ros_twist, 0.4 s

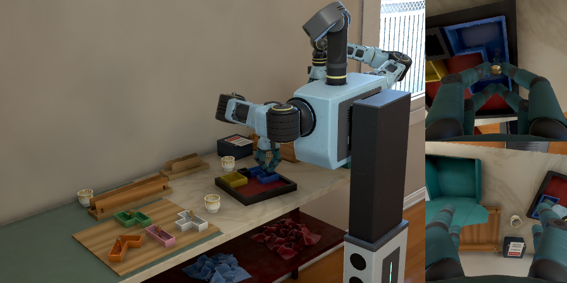R 337 -320 299, 0 0 -100, 0 100 0, 112, tips 19 -66 131, 19 66 131, -19 66 131, -19 -66 131. L 417 -96 56, 0 4 -100, -42 -91 -4, 8, tips 19 12 130, 19 -13 130, -19 -5 131, -19 5 131. Base. Camera -835 1349 872, 69 -64 -34, -69 -72 -6

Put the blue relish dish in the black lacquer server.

right_twist: {linear: {x: 0.000, y: 0.000, z: 0.000}, angular: {x: 0.00, y: 0.00, z: 0.00}}
right_gripper: {position: 0.112}
right_thumb: {thumb_x: 0.000, thumb_y: 0.000, thumb_z: 0.000}
right_index: {index_x: 0.000, index_y: 0.000, index_z: 0.000}
right_middle: {middle_x: 0.000, middle_y: 0.000, middle_z: 0.000}
right_ring: {ring_x: 0.000, ring_y: 0.000, ring_z: 0.000}
left_twist: {linear: {x: 0.001, y: -0.002, z: 0.003}, angular: {x: 0.00, y: 0.00, z: 0.00}}
left_gripper: {position: 0.016}
left_thumb: {thumb_x: 0.000, thumb_y: 0.048, thumb_z: 0.017}
left_index: {index_x: 0.000, index_y: -0.076, index_z: 0.038}
left_middle: {middle_x: 0.000, middle_y: -0.078, middle_z: 0.043}
left_ring: {ring_x: 0.000, ring_y: 0.077, ring_z: 0.042}
cmd_vel: {linear: {x: 0.000, y: 0.000}, angular: {z: 0.000}}
